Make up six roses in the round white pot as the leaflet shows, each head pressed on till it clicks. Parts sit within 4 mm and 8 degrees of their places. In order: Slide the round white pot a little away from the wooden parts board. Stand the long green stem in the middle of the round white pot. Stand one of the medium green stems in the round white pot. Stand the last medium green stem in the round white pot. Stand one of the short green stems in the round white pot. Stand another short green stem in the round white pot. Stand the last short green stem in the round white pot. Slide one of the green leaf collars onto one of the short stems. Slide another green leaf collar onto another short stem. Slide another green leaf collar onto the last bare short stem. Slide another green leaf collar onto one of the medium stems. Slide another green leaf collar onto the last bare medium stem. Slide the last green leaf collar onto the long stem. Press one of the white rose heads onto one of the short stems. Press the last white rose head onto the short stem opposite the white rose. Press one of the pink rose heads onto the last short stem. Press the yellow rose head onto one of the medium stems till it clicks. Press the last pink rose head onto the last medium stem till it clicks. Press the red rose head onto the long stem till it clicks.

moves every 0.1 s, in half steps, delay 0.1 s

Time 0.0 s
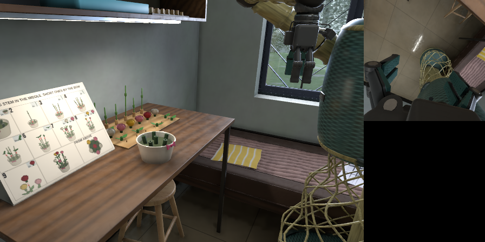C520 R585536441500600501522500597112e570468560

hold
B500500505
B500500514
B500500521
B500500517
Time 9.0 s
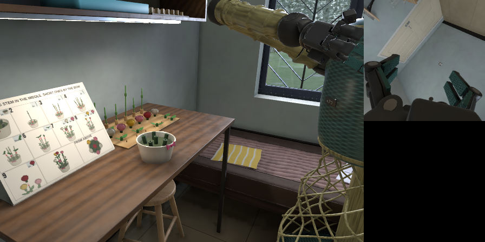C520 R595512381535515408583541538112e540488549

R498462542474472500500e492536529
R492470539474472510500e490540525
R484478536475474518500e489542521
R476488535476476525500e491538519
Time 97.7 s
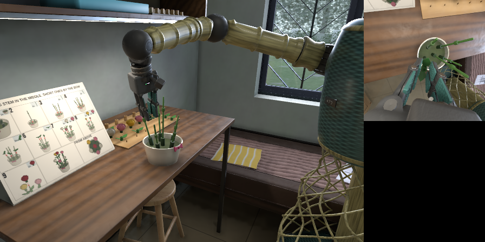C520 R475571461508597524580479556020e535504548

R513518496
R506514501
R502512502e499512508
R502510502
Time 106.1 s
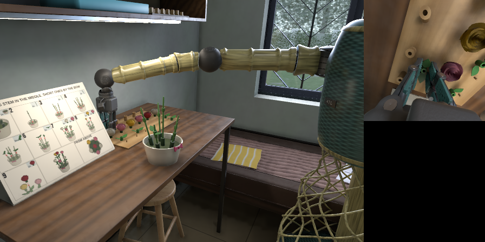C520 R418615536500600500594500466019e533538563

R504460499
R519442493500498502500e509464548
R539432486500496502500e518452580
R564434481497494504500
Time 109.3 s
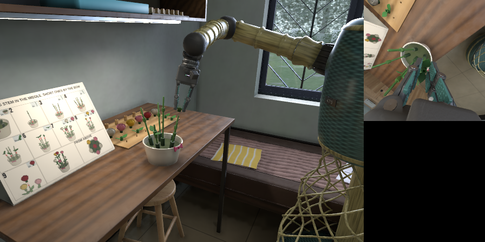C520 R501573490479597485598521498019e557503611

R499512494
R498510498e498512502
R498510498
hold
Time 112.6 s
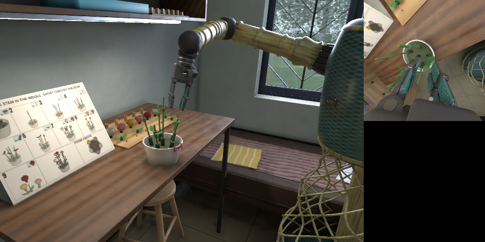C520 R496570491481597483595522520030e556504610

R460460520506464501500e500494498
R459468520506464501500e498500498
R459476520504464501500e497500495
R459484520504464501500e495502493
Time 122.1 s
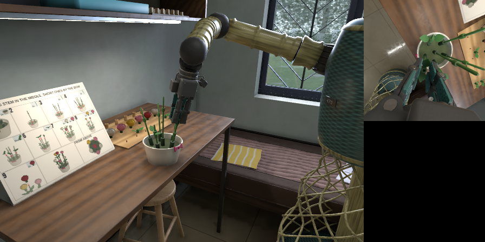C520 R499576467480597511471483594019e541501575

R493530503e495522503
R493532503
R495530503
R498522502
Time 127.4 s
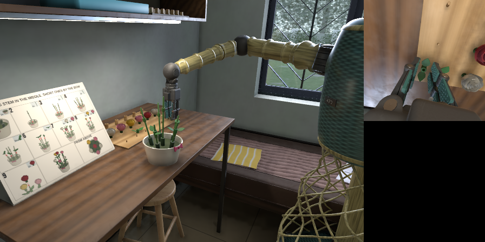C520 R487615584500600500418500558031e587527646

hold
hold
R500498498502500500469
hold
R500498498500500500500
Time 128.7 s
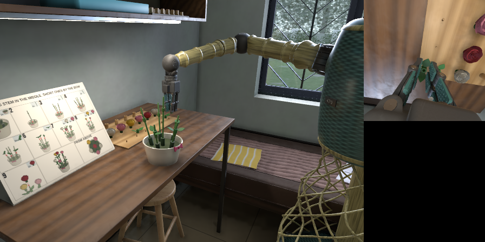C520 R487600576502600500418502558019e582522642

R493452398499502494500e445482451
R496454396499502492500e447478449
R498454396499500492500e444476443
R500452397499500492500e446476441
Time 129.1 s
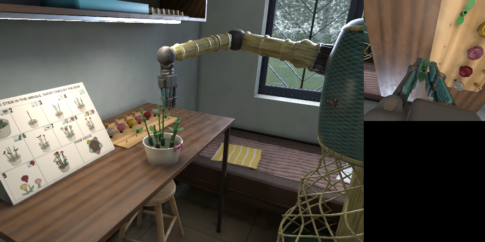C520 R486591557506600500419505559019e573518634

R503452399499500492500e450472440
R503450399499500492500e453472438
R503446403501500492500e457472439
R503442403499500492500e457476437
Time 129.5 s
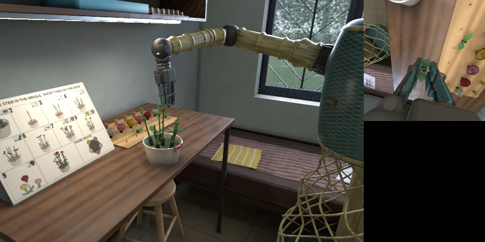C520 R486580533513599500420511558019e560511618

R505438404499500492500e460470433
R504438410499500492500e464470434
R501434411499500494500e468470434
R499434411501500496500e468470430
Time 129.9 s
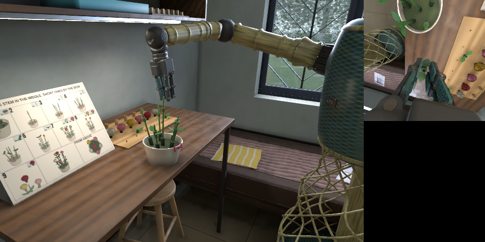C520 R486566513519598499420516558019e552504603

R495436410501500496500e469470424
R486438407499500496500e468472416
R474446407499500496500e468476408
R461464411501500496500e467484400
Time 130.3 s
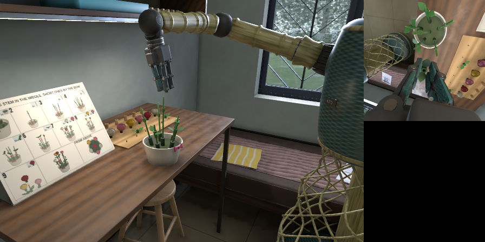C520 R484552493522597499421519558019e545498585

R447490413500502498500e465502396
R439518422500502498500e467518398
R441542436e471528411
R454550457500500500500e480528434
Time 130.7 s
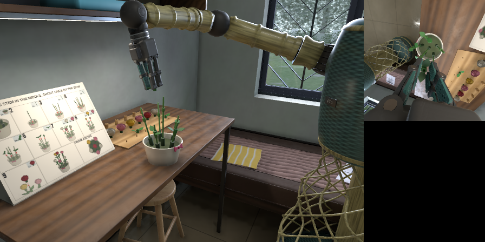C520 R473552475526597499422521559019e538501563

R473544478e487526466
R489530492
R496514499
R500504500
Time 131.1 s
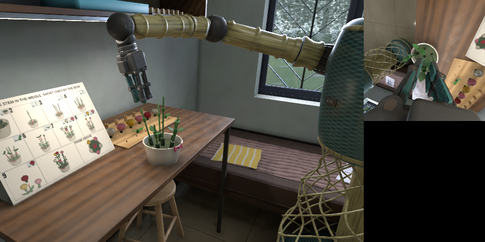C520 R468559471526597499422521559019e536505558

hold
hold
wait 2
R500500502
hold
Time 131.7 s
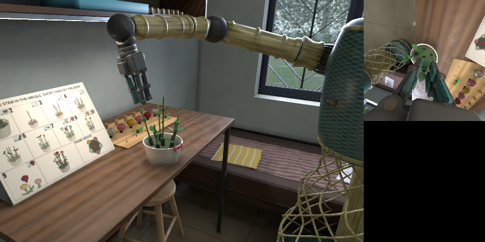C520 R468560471525597499422521559019e536505558

hold
hold
R492504513
R482508526
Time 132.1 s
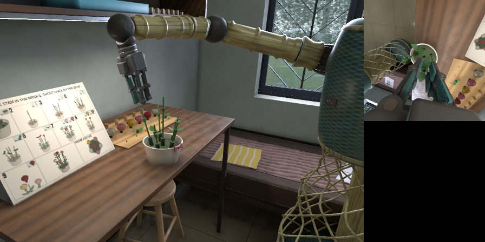C520 R467560471525597499422521559019e536505559

R477514533
R479518531500500502500
R489518519
R499514506
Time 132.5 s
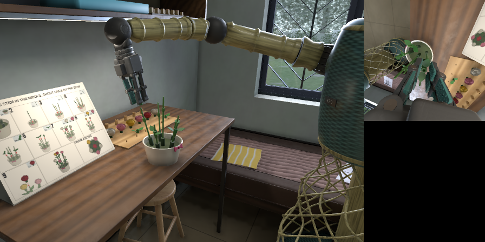C520 R463563477525597499422521559019e536506561

R504514501e499512506
R504512501
R502508500
hold
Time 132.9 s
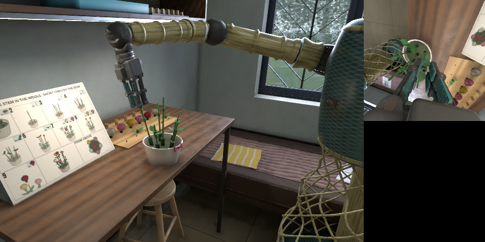C520 R463566478525597499422520559019e536508562

hold
hold
hold
R504512501
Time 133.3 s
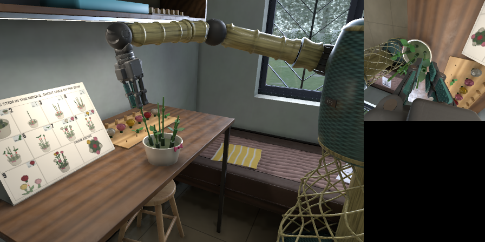C520 R463566478525597499422520559019e536508562

R506522499
R508530499
R508532499
R508528499
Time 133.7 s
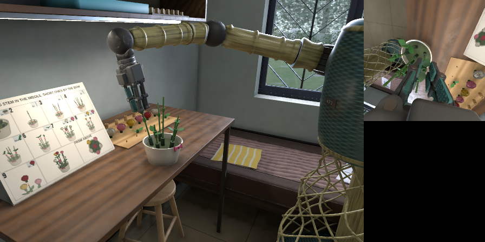C520 R465572478525597499422520559019e536510564

R506522499e499516508
hold
hold
hold
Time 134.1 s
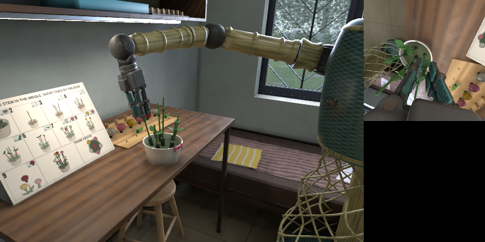C520 R465575478524597499422520559019e536512564

R502500498
hold
hold
hold
R500500498
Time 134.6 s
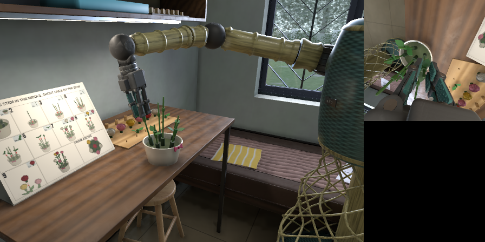C520 R466575478525597499422520559019e536512564

hold
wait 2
R500498500500498500511
hold
R500500498500500500500
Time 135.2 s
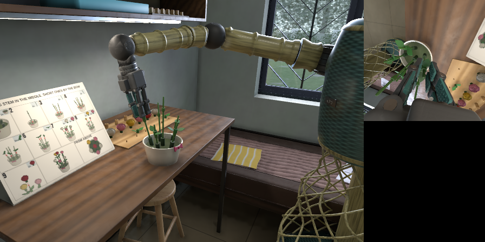C520 R465575478525597499421520558024e536512564

hold
R500490502
R497474504
R504462517
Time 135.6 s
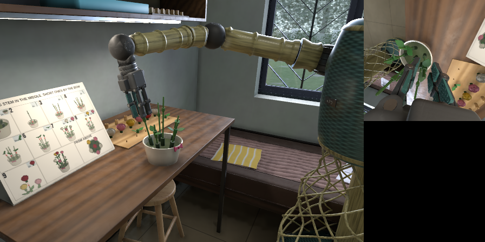C520 R465574478525597499422520559031e536511564

R517458535500502502500
R534462558499502504500e523478576
R551470577499502504500e531484600
R562478584499502504500e540482609
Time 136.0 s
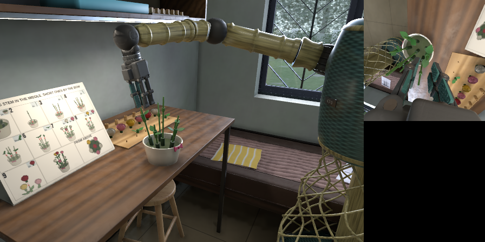C520 R470566487522597499422519559031e541506579

R566482585502502502500e546484608
R568486585502502502500e549492605
R570494586501502504500e557492606
R570500586501502504500e558500600
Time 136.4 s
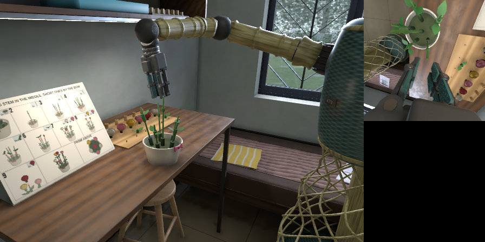C520 R482563503519598499422516561031e548504597

R566508585501504504500e560506596
R551520587501504504500e559514590
R529534589501504504500e555522579
R502544591501504506500e547530566
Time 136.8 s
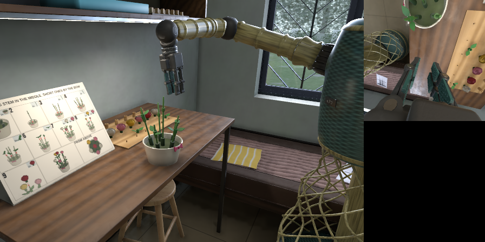C520 R496565522515599499423512563031e561505617

R482550590501502506500
R472552591501502506500
R468550590501504506500
R468548592501504506500e531530537
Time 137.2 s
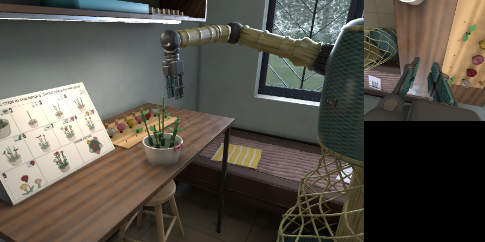C520 R493575542510600499424508564031e570510630

R468546590501504506500e529534535
R468546592501502506500
R468546592501502508500
R472546591501502506500
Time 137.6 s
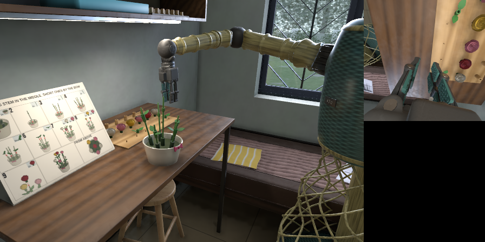C520 R486586562506600499425505566031e577516637

R476548591501502506500e528524527
R477548585501502506500e525528524
R482550578501502504500e521524519
R487544559502502502500e514516512
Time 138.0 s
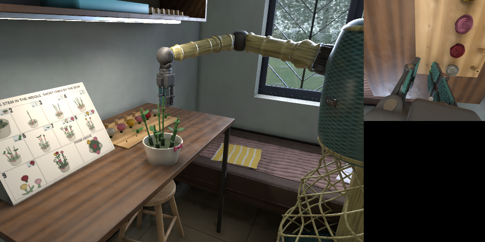C520 R480596582502600499426502567031e582521643

R491536535e509514507
R497524518502500502500
R499510506
R500500500
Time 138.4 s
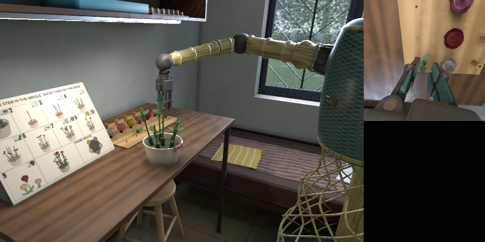C520 R478605592500600500427500568031e584525644

hold
hold
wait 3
R501496496
hold
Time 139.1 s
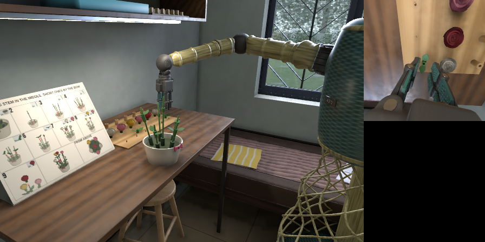C520 R478605592500600500427500568031e584524644

R500498498
hold
R502502500
R504512501500498500500
R504524503500494500500
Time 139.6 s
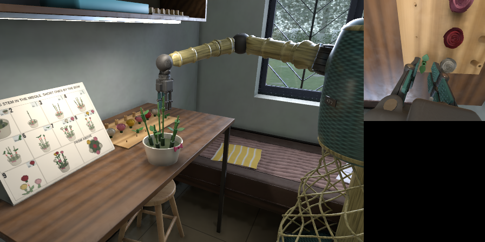C520 R478605591500600500427500568031e584524644

R504532503500494500500
R502534500500496500500
R500530498
R500522498
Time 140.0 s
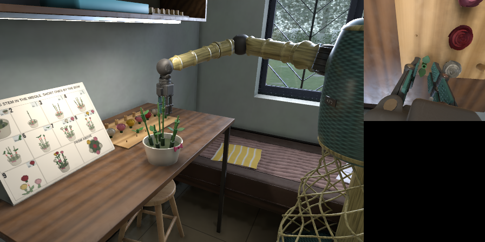C520 R479611592500600500424500565031e584526644

R502512500
hold
hold
R500498498
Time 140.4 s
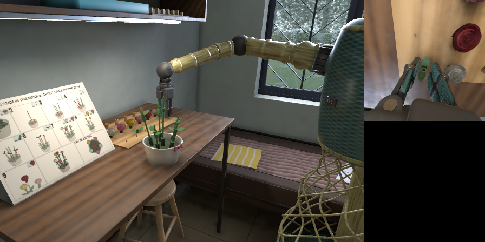C520 R479615592500600500424500565031e583527644

R500498498500500500469
hold
hold
hold
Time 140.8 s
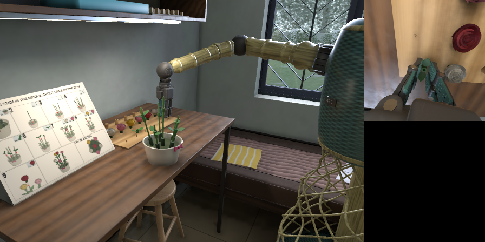C520 R479615592500600500424500565019e583527644

R500496498
R500480498
R501462496e507498505
R502444484500506500500
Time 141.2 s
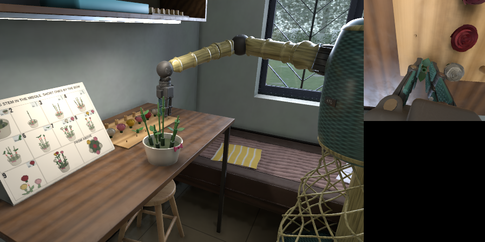C520 R479611592500600500424500565019e584526644

R505434468498514498500
R507432442499518496500
R510438421497520495500
R514444409497524495500e475482478
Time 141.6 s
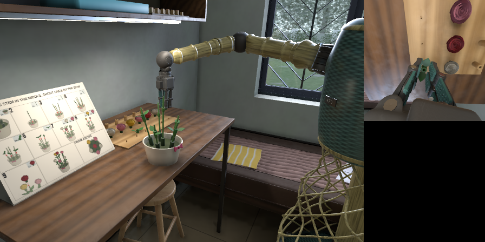C520 R480598583501600498431502573019e583523643

R518448406495528493500
R520450406495530493500
R520452406495532493500e474478474
R520454408495534493500e474482474
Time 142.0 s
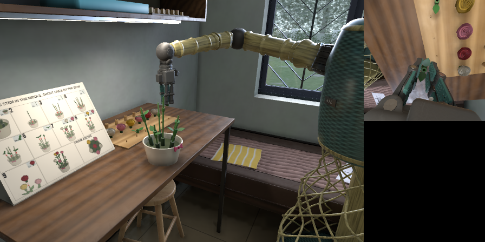C520 R484587563504600495448507585019e578518638

R520454410495534493500e474478472
R517456414495534493500e476476472
R515456413493536493500e476482472
R513456413493536493500e474480470
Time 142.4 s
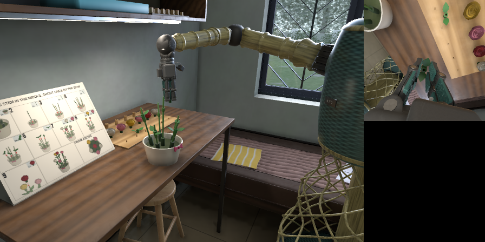C520 R488576542507599488476513596019e571512631

R511456413495534493500e473478466
R508454408495534495500e470472459
R502454405495534495500e470472457
R497454402495532495500e465474450
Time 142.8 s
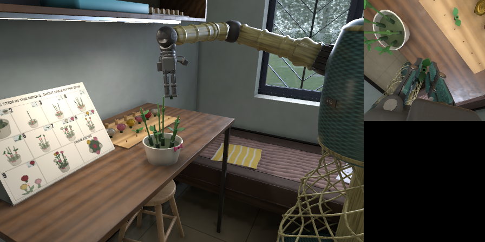C520 R489567522508598482502517598019e565506622

R488460403495528495500e462478444
R474466403495526495500e458478433
R461472409495522495500e456482429
R450484419496520497500e457488427
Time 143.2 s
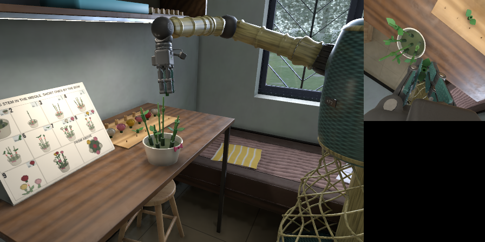C520 R485560504508597478520520596019e558502612

R443496437498516500500e462498433
R452506458498512500500e473508453
R465508478498508500500
R483506493
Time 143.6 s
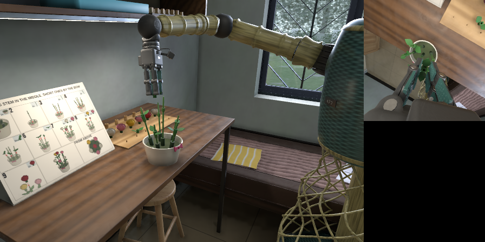C520 R475559492508597476531521593019e550501598

hold
R500500500
hold
hold
hold
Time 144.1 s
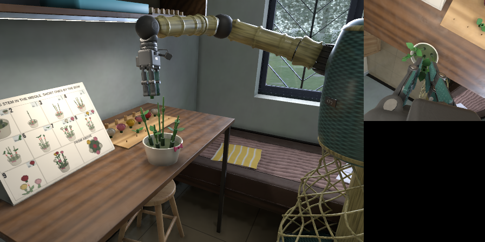C520 R473560491507597475532521592019e549502596

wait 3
R508504515498500500500
R516510529
R523514538
R521516534498500498500
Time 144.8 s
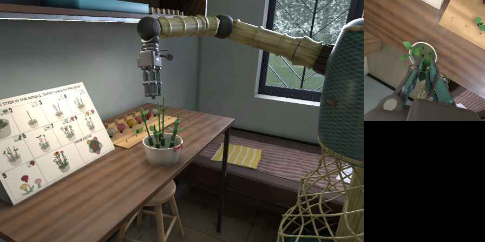C520 R475561494507596475532522592019e550502600

R513518518498500498500
R506516503
R503514496
R503512496e498512502
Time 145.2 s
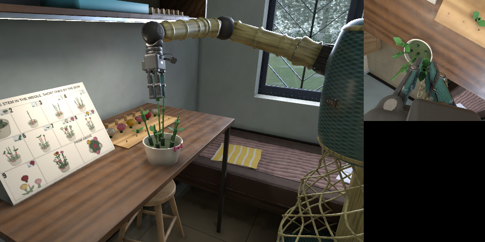C520 R478565499508596474532523592019e553504604

R502508498
hold
hold
hold
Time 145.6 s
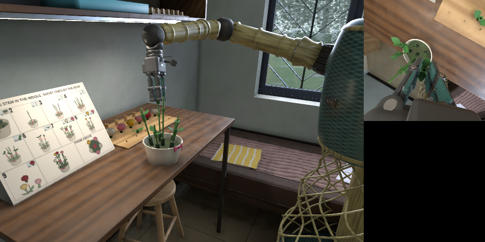C520 R478567499508596474532523592019e552505605

hold
hold
R501510496
R503522492
R503530490
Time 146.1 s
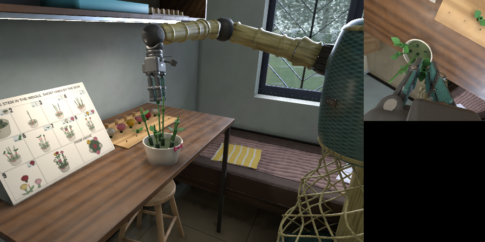C520 R478567498508596474532523592019e552506604

R503530492
R503528494
R503522494
R503512494
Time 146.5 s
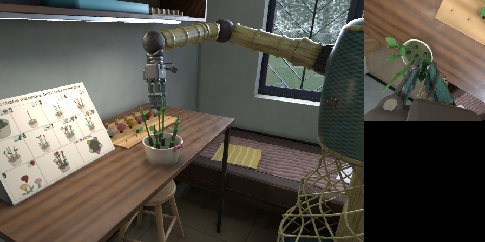C520 R479574497508596474532522592019e551508604

hold
R500500498
Re500508502
hold
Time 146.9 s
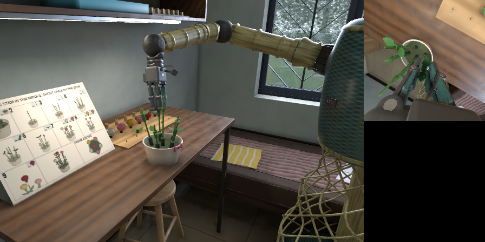C520 R479575496508596474532523592019e551508603

hold
hold
R502498500500500500511
hold
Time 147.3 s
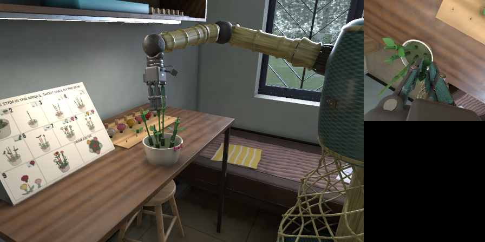C520 R479575496508596474532523592019e551509604

hold
R500500498
R500496498
R499480504500498500500
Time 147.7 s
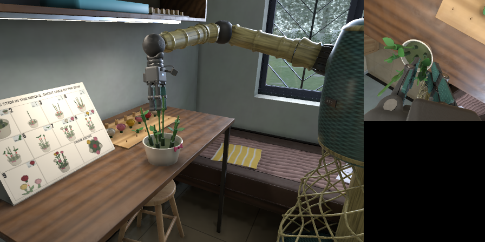C520 R479575496508596474532523592031e551509604

R500462510502494502500
R509444518503486505500e511478510
R521436521503480505500e516478517
R532448527504478503500e521478523
